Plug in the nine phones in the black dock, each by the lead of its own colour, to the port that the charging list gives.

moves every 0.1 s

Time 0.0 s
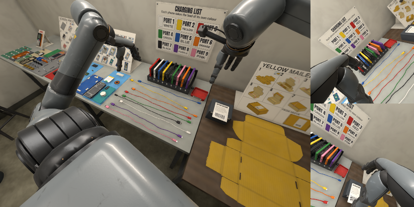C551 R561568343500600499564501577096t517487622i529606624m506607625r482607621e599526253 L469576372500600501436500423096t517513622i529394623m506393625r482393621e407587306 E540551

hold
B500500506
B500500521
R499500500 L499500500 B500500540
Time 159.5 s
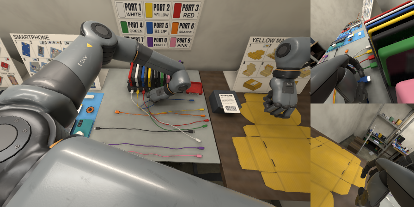C557 R616603309508600499489500401013t517526608i526567609m506544575r487540567e615518258 L501642348494598520598502520004t517468608i525442610m506455563r486457555e459548333 E518558

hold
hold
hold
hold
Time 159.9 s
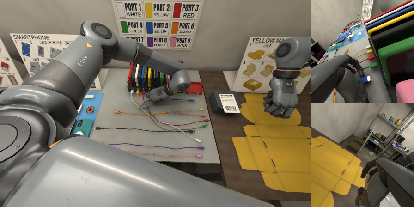C557 R616603309508600499489500401013t517526608i526567609m506544575r487540567e615518258 L501642348494598520598502520004t517468608i525442610m506455563r486457555e459548333 E518558

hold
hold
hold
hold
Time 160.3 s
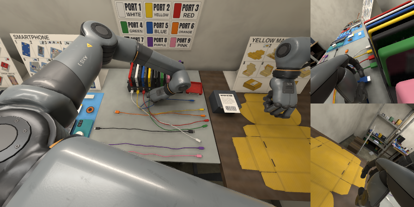C557 R616603309508600499489500401013t517526608i526567609m506544575r487540567e615518258 L501642348494598520598502520004t517468608i525442610m506455563r486457555e459548333 E518558

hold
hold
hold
L500499505
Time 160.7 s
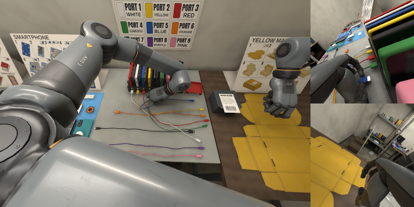C557 R616603309508600499489500401013t517526608i526567609m506544575r487540567e615518258 L501642348494598520598502520004t517468608i525442610m506455563r486457555e459548333 E518558

L500498510
L501498512500499499500
L501498510
L500499508
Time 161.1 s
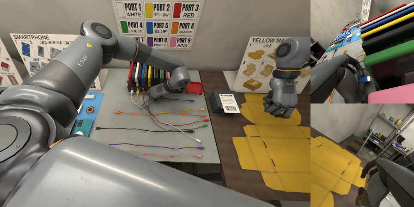C557 R616603309508600499489500401013t517526608i526567609m506544575r487540567e615518258 L501641353495598520598501521004t517468608i525442610m506455563r486457555e459548333 E518558

L500500506
L500500505
L500500504
L500500504
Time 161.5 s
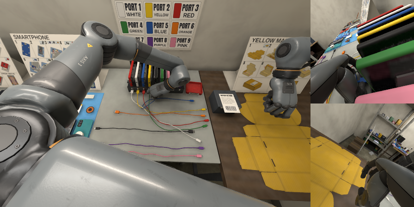C557 R616603309508600499489500401013t517526608i526567609m506544575r487540567e615518258 L501641355495598520598501521004t517468608i525442610m506455563r486457555e459548333 E518558

L500500503
L500500504t503489495i499511493m500500501r500500501
L500500505t503487494i499513492
L500500506t504485493i499514491
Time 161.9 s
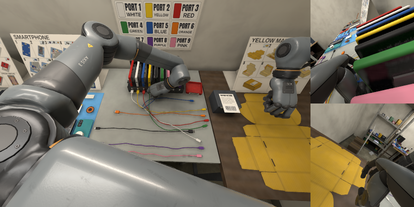C557 R616603309508600499489500401013t517526608i526567609m506544575r487540567e615518259 L501641356494598520598501521003t517468608i525442610m506455563r486457556e459548333 E518558

L500501507t504483492i499516490
L500501507t505482490i499517488
L500501508t505481490i498518487
L500501509
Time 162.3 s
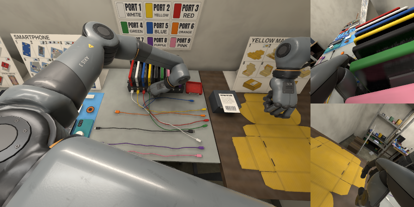C557 R616603309508600500489500401013t517526608i526567609m506544575r487540567e615518259 L501641358494598520598501521003t514467607i525442609m506455564r486457556e460549333 E518558

L500501509
L500501508
hold
hold
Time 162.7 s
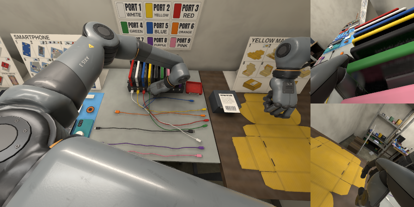C557 R616603309508600499489500401013t517526608i526567609m506544575r487540567e615518259 L501641359494598520598501521002t514467607i525442610m506455564r486457556e460549333 E518558

hold
hold
Lt509482490
Lt507486493i499515491
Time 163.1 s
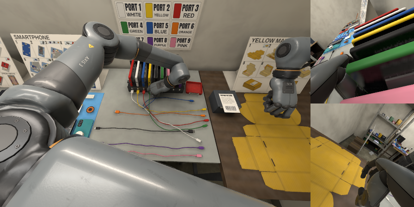C557 R616603309508600499489500401013t517526608i526567609m506544575r487540567e615518259 L501641359494598520598501521002t514467607i525442610m506455564r486457556e460549333 E518558

L500501502t502495498i499505497
L500500500t499500500i500499500
Lt499501500
L500500500t500503500i500498500
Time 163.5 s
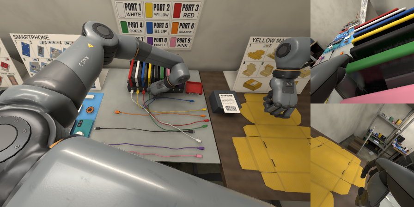C557 R616603309508600499489500401013t517526608i526567609m506544575r487540567e615518258 L501640358495598520598501521004t513468607i525441610m506455564r486457556e460548332 E518558

Lt500504500i500498500
Lt500504500i500496500
Lt501502500i501495500m500501502r500501502
Lt502501500i500497499m500501505r500501505
